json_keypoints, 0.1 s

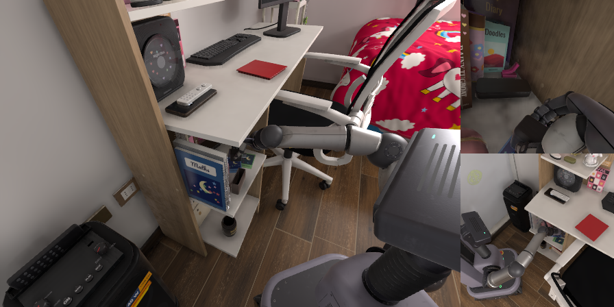R 573 133 376, 14 51 -85, 98 -21 3, 29, tips 12 16 104, 18 58 105, 3 57 105, -10 55 103. Camera 12 315 903, 71 -21 -67, -31 -95 -3
{"arm": {"points": [556.6, 72.4, 478.3, 549.1, 138.2, 375.3, 596.7, 128.0, 376.8], "thumb": [12.4, 16.4, 104.2], "index": [17.9, 58.1, 105.0], "middle": [3.5, 57.2, 105.1], "ring": [-10.4, 55.4, 102.5]}}

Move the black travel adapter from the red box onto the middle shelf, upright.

{"arm": {"points": [597.7, 116.0, 462.0, 594.3, 181.8, 360.3, 627.7, 175.0, 360.5], "thumb": [12.3, 40.3, 97.3], "index": [17.4, 44.8, 101.1], "middle": [3.7, 51.2, 103.1], "ring": [-10.6, 50.8, 101.2]}}
